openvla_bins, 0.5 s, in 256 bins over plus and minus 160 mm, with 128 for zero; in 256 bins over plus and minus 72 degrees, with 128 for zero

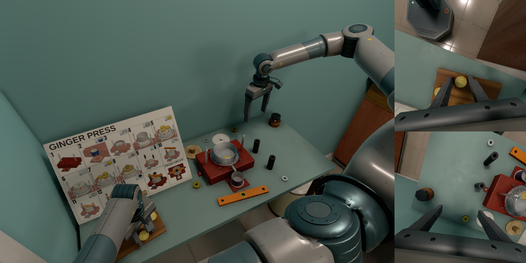R 280 -83 1092, 4 73 68, -80 44 -42, 109. L -187 371 809, 4 73 68, -57 58 -58, 49. Base. Camera 841, -4 -73 -68

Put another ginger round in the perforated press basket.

128 128 128 128 128 128 218 128 128 128 128 128 128 69 128 128 128
